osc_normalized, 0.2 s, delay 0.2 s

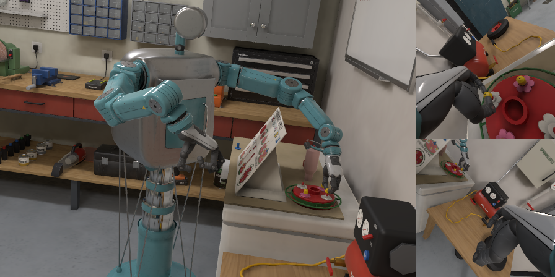R 601 -379 261, 0 0 -100, 61 79 0, 26, tips 16 18 107, 16 75 108, 6 44 74. L 635 270 65, 0 0 -100, -81 58 0, 3, tips 19 -33 107, 18 -58 108, 7 -45 63. Base. Camera 1337 -1129 682, -66 69 -29, 70 71 10

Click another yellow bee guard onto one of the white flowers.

[0.000, 0.000, 0.000, 0.000, 0.000, 0.000, 0.46, 0.000, 0.000, 0.000, 0.000, 0.000, 0.000, 0.000, 0.000, 0.000, -0.002, -0.003, -0.029, 0.000, 0.000, 0.000, 1.00, 0.000, 0.000, 0.000, 0.000, 0.000, 0.000, 0.000, 0.000, 0.000, 0.000, 0.000, 0.000]
